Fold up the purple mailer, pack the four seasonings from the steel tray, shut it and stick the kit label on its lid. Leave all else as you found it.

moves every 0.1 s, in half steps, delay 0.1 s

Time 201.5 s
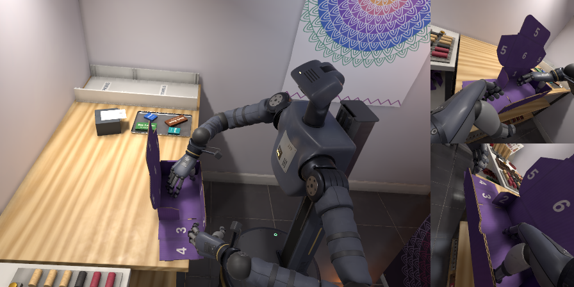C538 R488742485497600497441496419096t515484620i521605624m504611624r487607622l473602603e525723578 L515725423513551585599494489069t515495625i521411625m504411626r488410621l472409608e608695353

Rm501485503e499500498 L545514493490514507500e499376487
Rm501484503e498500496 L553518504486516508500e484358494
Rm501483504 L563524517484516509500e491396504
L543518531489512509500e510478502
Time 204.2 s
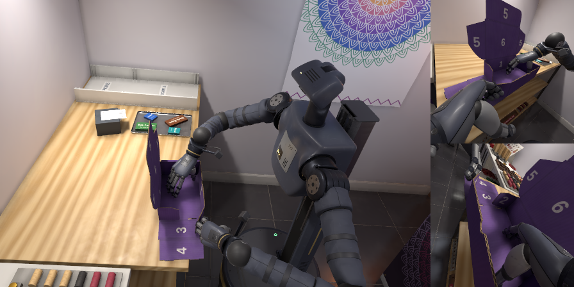C538 R488741485497600497441495419096t514485622i522606624m504603626r487607622l472603603e525722578 L515730432522570568593505465070t515495625i521411625m504410626r488410621l472409608e596708358

Rt501506502m501492501 L447498544488514512500
Rt501506502m500493501 L462498552491512513500
L480502557493510514500i500497500m500500501
Rt501506502m500493502 L496504563495508513500
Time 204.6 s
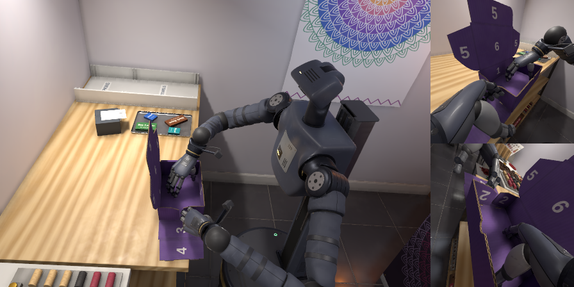C538 R488741485497600497441496419096t515486622i522606624m504604626r487607622l472603603e525722578 L506730440522576561589510456069t515495625i521413625m504410625r488410621l472409608e585714362

L514506560496506511500m500501500
Rt502507502m500494502 L529506553496506511500i500498500
L534506540498506510500
Rt502507502m500494502 L534506526501504506500
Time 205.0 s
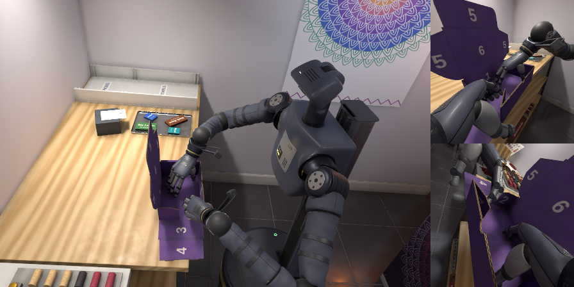C538 R488741485497600497441496419096t515486622i522606624m504605625r487607622l472603603e525722578 L510731454517581557585517450070t515495625i521410625m504411625r488410621l472409608e582718366

Rm500495502 L526504514501502502500
L514504507i501503500
Rt502507502m500496502 L484502490500500496500
Rm500497502 L451498465502498490500i502507501
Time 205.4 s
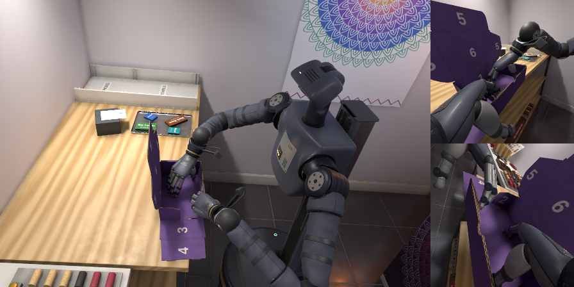C538 R488741485497600497442496419096t515487623i522606624m505604625r487607622l472603603e525722578 L513731456516581557584519450072t515495625i519405625m504411625r488410621l472409608e583718365

Rm499497502 L444494435503494488500i502506501
Rm499497502 L464496411504492485500
L491500414504488498500i501500500
Rm499498501 L512502435502486519500i499498500
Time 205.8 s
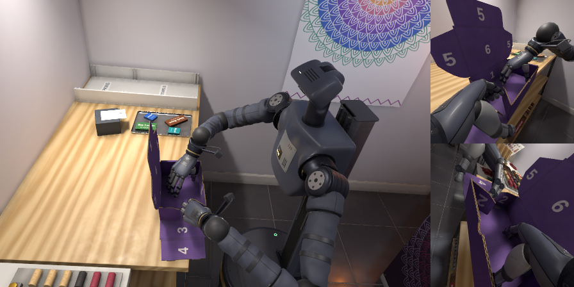C538 R488741485497600497442496419096t515488623i522606624m505604626r487607622l472603603e525722578 L505730441519578560588513454069t515495625i522413626m504411625r488410621l472409608e586714362

L521504449499486531500
Rm498499501 L521504451497486532500
L520508451499486531500
Rm498499501 L518510452499488531500e575438481
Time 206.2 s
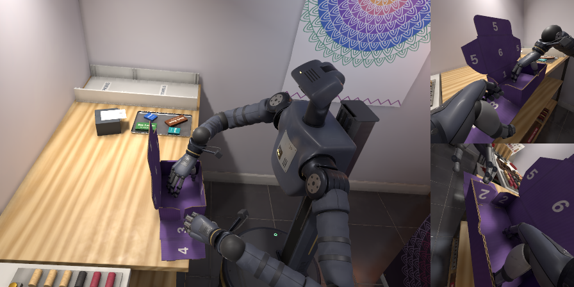C538 R488741485498600498442497419096t515488623i522606624m504605625r487607622l472603603e524722578 L509730430495580560587533464070t515495625i521411626m504411625r488410621l472409608e605704356

Rm498500501 L515516456499488531500e565456492
Rt502505501 L513520461500488529500
L513524461499488527500
Rm499500502 L514528454497486528500
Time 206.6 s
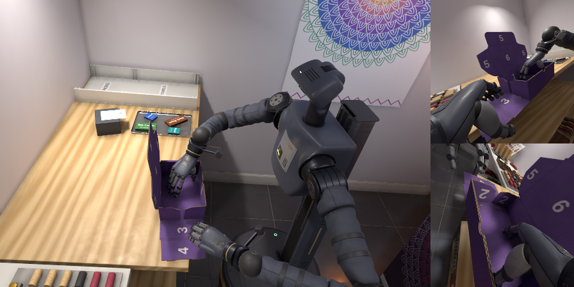C538 R488741485498600498442497419096t515489623i522606624m504605625r487607622l472603603e524722578 L512732422474577558581550471070t515495625i521411626m504411625r488410621l472409608e616700356

Rt502504501m499501502 L515532451498486529500
L515534451499486531500e568608596
Rt502503500 L512534455499486531500e550600605
Rm498501501 L509536458499486531500e531590607
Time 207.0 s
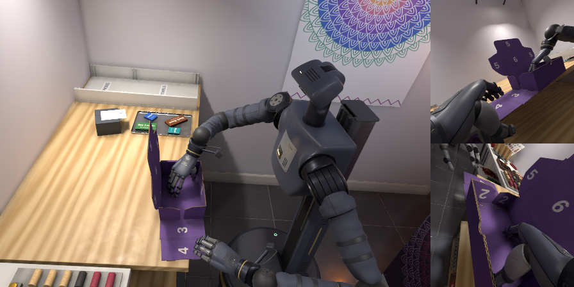C538 R488741485497600498442497419096t515489623i522606624m504605626r487607622l472603603e524722578 L516739410448567553569570479070t515495625i521411626m504411625r488410621l472409608e635727379

Rm498502501 L507540462497486532500e514582608
Rt502504501 L504548470497486532500e500574606
Rt503504501 L499554478499486531500e483566602
L496560486499486531500e470558597
